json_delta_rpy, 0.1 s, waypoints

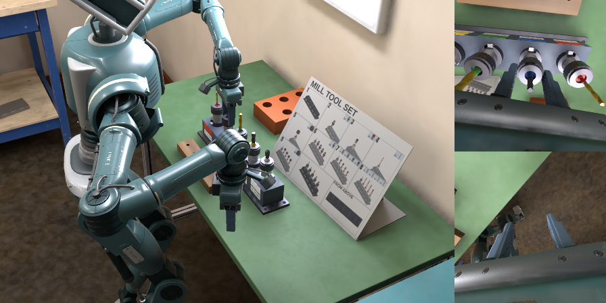R 262 -450 1031, 0 0 -100, -30 -95 0, 54. L 365 55 963, 1 0 -100, -12 99 0, 42. Base. Camera 35 -1441 2014, 17 77 -61, 98 -21 0

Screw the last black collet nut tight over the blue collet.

{"right": {"position": {"x": -0.2, "y": 1.2, "z": 0.9}, "rotation": {"roll": 0.1, "pitch": 0.0, "yaw": -0.2}}, "left": {"position": {"x": -1.1, "y": -0.1, "z": 0.9}, "rotation": {"roll": 0.4, "pitch": 0.6, "yaw": -48.4}, "grip": 0.27}, "base": {"forward": -0.3, "left": -0.1, "turn_left": 0.0}}
